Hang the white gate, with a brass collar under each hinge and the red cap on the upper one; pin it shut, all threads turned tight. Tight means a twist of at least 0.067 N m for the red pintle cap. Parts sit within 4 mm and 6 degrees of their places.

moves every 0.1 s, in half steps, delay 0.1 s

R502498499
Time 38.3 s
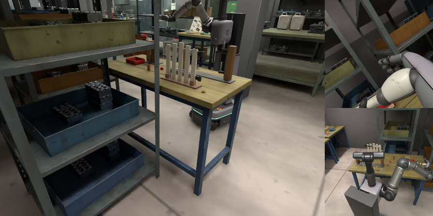C528 R506530784491505401401487508081t513490603i518589604m503590605r489590602e585494791

Rm500499500
Ri498500500m500484499r500491501
Ri496500500m500463488r500464495
Ri496500500m501452468r502446473
Ri497500500m502462463r502455456
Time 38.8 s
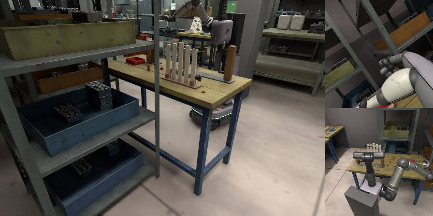C528 R506530784491505401401487508074t513490603i515589604m503564600r489568602e585494791

Rm502482471r502477459
hold
Rm500498494r500500493
Rm500500496r500500497
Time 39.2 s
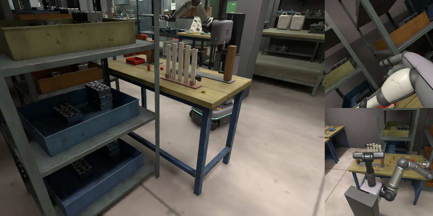C528 R506530784491505401401487508061t513490603i513589604m505537566r491533558e585494791

R501500496
R500502492501500502500
R496506485499500504500
R490510474498502509500e493504506
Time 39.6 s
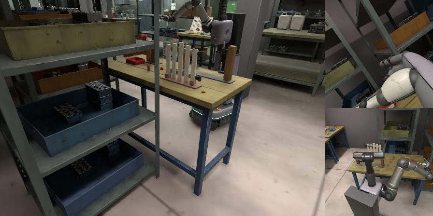C528 R505531783491505401401486508061t513489603i513589604m505537563r491533556e585495791

R485514463496502514500e491504511
R483518453494504516500e487506514
R479520441495506518500e483510513
R478524429493508521500e481512514
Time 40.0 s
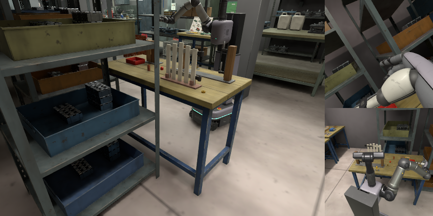C528 R502534776489501401403478511061t513489603i513589604m505537563r491533556e583496793

R479524419493510521500e480514516
R481524410491514519500e478514517
R483520403490518517500e478514519
R488516399492522515500e475516522
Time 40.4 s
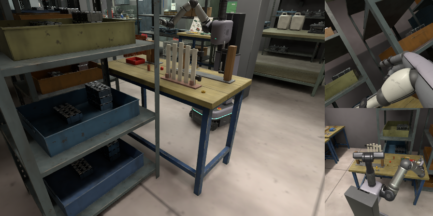C528 R498538761482494402408467519061t513489603i513589604m505537563r491533556e579498796

R493514402491526511500e473520528
R500516413492532508500e469526538
R504518432493540504500e466534549
R506518455498546501500e464538556
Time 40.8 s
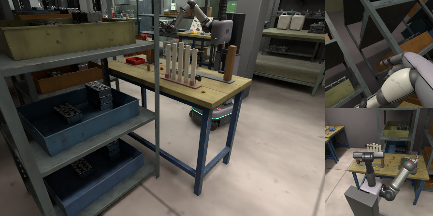C528 R496540747468488406413463534061t513489603i513589604m505537563r491533556e575501799

R505516474505550495500e465542560
R504512486511554487500e469542559
R501506498517556481500e476540555
R497498505524556475500e481536543
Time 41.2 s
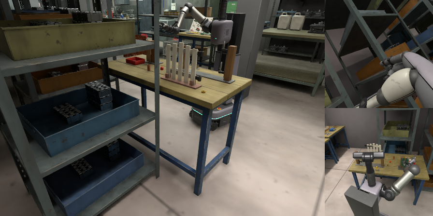C528 R495543743441492420426466558061t513489603i513589604m505537563r491533556e569508809

R494492508530554467500e486528531
R496492509534548457500e489520522
R505496505535540448500e493514512
R519502501536530442500e494510510
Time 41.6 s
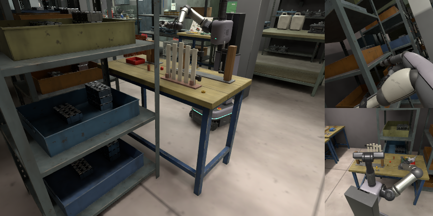C528 R494543746419522446441469575061t513489603i513589604m505537563r491533556e566513816

R531508493536516436500e496510507
R543508490533504434500e496508509
R551508483532492435500e498506509
R559506481527484440500e498506507
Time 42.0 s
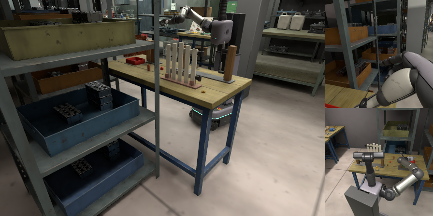C528 R499545745429556458437476574061t513489603i513589604m505537563r491533556e566514817

R562502478524478445500e498506507
R562498478519474451500e498506507
R559494481515474458500e500504506
R551494483513476465500e500504506
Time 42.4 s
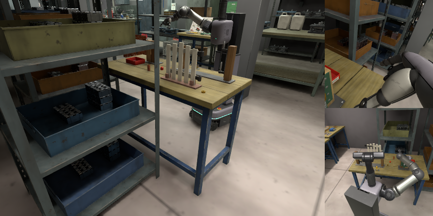C528 R510547742456580460423489563061t513489603i513589604m505537563r491533556e565515818

R542492488509478473500e499504504
R532494489507484479500
R521496494503490489500
R511496495
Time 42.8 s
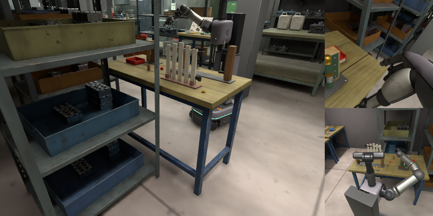C528 R517546740474588460415499553061t513489603i513589604m505537563r491533556e565516819

hold
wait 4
R504498499
R505498496
hold
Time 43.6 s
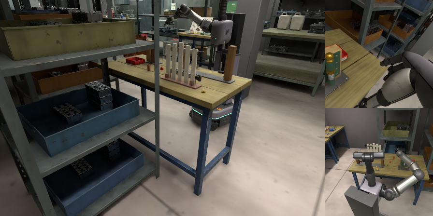C528 R518546740475588460415500552061t513489603i513589604m505537563r491533556e565516819

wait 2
R502498499
hold
B501501501
B506503507
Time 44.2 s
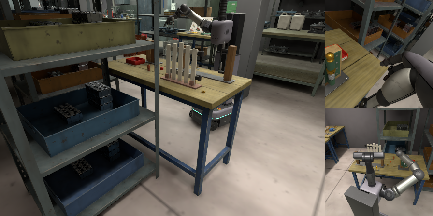C528 R518546740475588460415500552061t513489603i513589604m505537563r491533556e566516819

B513508518
B522513529
B530519540
B537523549
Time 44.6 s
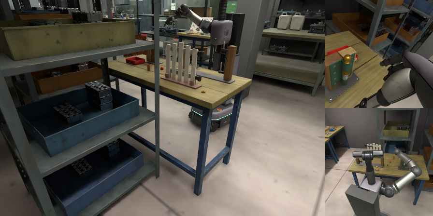C528 R517545720479588458411500545061t513489603i513589604m505537563r491533556e558516802

B543528558
B548531565
B552534571
B555536576
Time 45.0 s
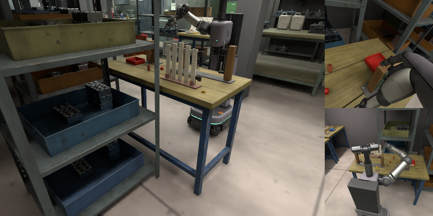C528 R520546678486588455405500530061t513489603i513589604m505537563r491533556e548516772

B557538578
B558539579
B557539578
B555537576
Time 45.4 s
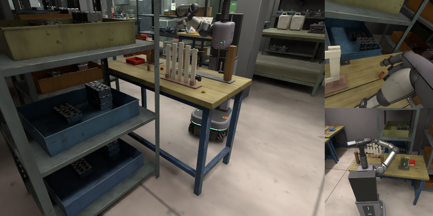C528 R535546621497588453400500507061t513489603i513589604m505537563r491533556e542516720

B552535572
B549532567
B544528560
B538524551
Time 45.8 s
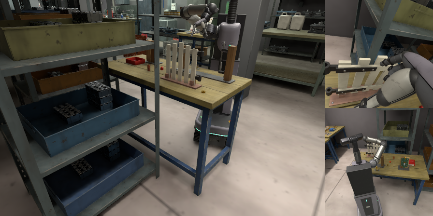C528 R561546574507588454401500486061t513489603i513589604m505537563r491533556e547516670

B531520542
B523515532
B515509521
B507504509
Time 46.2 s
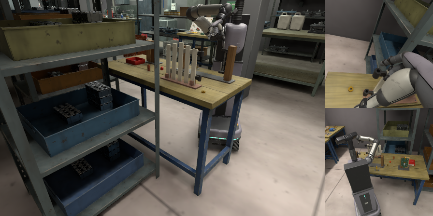C528 R580546550512588455403500474061t513489603i513589604m505537563r491533556e555516642

hold
hold
hold
hold
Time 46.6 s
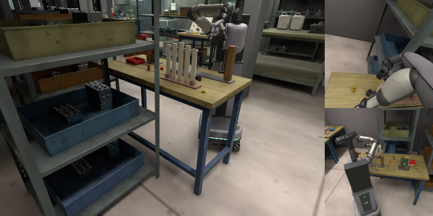C528 R581546550513588454404500473061t513489603i513589604m505537563r491533556e556516638

R492524465511500503500t500502501i500498501
R479550433523500506500t500508501i499491500
R468572409529500508500t500511497i500489497
R467582405532500510500t500512494i500488492
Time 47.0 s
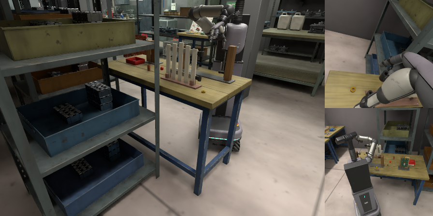C528 R578552541510593464404500473052t512494604i513580605m505537563r491533556e560517630

R467586412530500510500i500489487
R468592422530500510500i500490489
R468598432527500509500i500490494
R470604444525500508500t498495491i500497498
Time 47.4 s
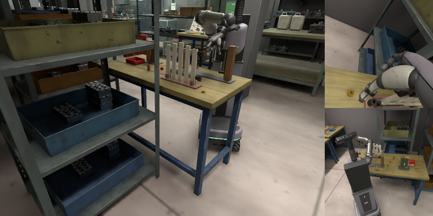C528 R571568527505598482404500473031t514508605i513567592m505537563r491533556e571524615

R473608462521500507500t499500487i501495500
R476612480519500507500t500509490
R479614500516500506500t501511494
R482614511512500505500t500503500i500497499
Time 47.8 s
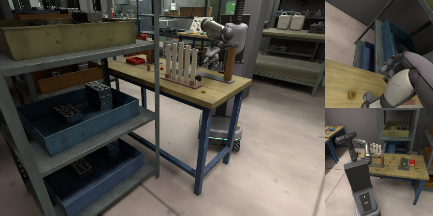C528 R567585523502600493404500473027t513511592i514562592m505537563r491533556e576533608

R485614519509500504500t500508498i501490496m500500498r500501498
R483610521509500502500t500502499i500499500m500500499r500501500
R487598520507500502500t501508497i501495499m500500499r500500499
R488580518t500500499i499506502m500500501r500500501
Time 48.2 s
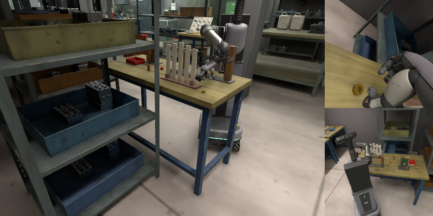C528 R564605525501600499404500473017t513517591i514557590m505537561r491534555e576542606

R495550512t500499500
hold
R501504504
hold
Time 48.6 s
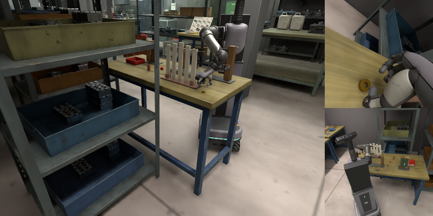C528 R563613527500600500404500473019t514517590i514562591m505537562r491534555e575546606

hold
hold
hold
R501496502
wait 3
R501514504
R498530507
R496540509
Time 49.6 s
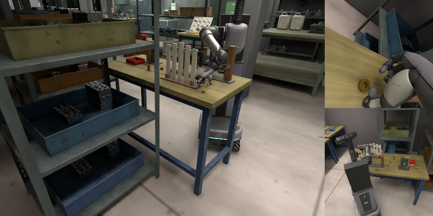C528 R562613527500600500404500473020t514517590i514562591m505537562r491534555e575547606

R496540509
R500534506
R501528504
R502518501
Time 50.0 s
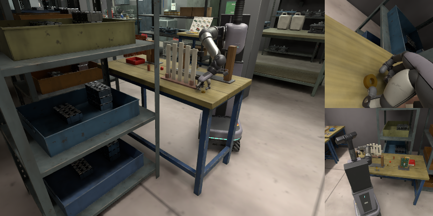C528 R562621529500600500404500473020t514517590i514562591m505537562r491534555e575551606

R502514501
R502508501
hold
hold
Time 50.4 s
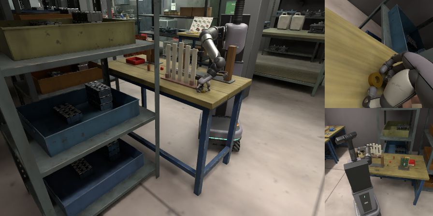C528 R562623529500600500404500473020t514517590i514562591m505537562r491534555e575552606

R503500503491506498500i500500501
R503500503482514495500
R503500503475520492500
R501500504473522493500
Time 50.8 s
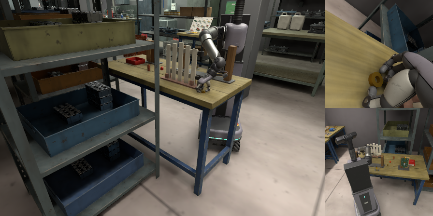C528 R562623529501600496403500476020t514517590i514562591m505537562r491534555e574551606

R503498503480516495500
hold
R502498501
hold
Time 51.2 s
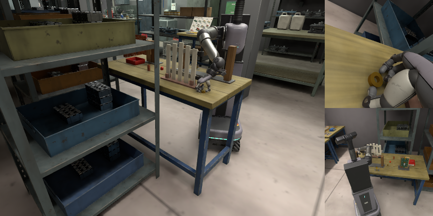C528 R562623528503599483401500486020t514517590i514562591m505537562r491534555e571550608

hold
Rt501505500i500495500
hold
hold
Ri500495500
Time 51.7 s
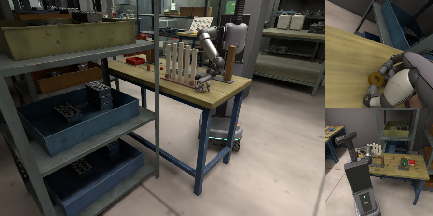C528 R562623528503598483401500486014t514521590i514558591m505537562r491534555e571550608

Ri501495500
Rt500502500
Rt499499500i500499500
Rt500503498i500497498m500500498r500500498
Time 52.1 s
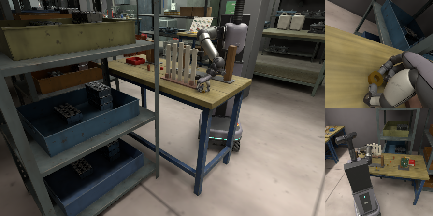C528 R562623528503598483401500486011t514522591i515554592m505537562r491534555e571550608

Rt500506498i501494497m500500497
Rt501507498r500500497
R502492501t501508498i502492497m500500497
R502482501m500500497r500500498
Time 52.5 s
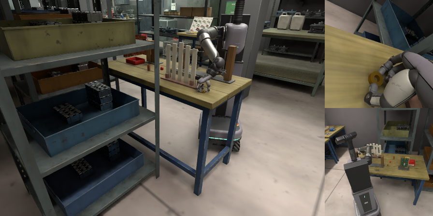C528 R562623528503598483401500486010t514523590i515554591m505537559r491534553e571550608

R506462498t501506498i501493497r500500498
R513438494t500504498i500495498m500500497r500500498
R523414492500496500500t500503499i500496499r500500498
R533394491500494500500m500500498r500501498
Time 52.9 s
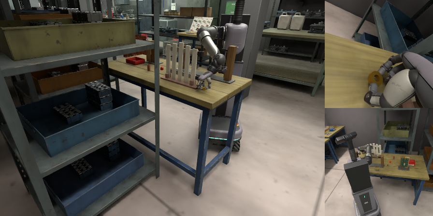C528 R563617528503598483401500486010t515523590i515554592m505537556r491534551e571547608

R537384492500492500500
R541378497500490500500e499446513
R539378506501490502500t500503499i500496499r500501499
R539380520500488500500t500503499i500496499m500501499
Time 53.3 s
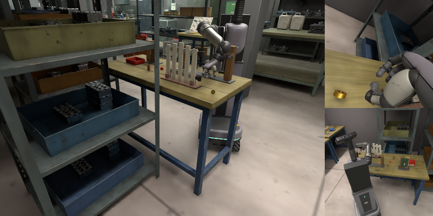C528 R569598526504598483402500481006t515526590i515550591m505537555r491535549e571538610

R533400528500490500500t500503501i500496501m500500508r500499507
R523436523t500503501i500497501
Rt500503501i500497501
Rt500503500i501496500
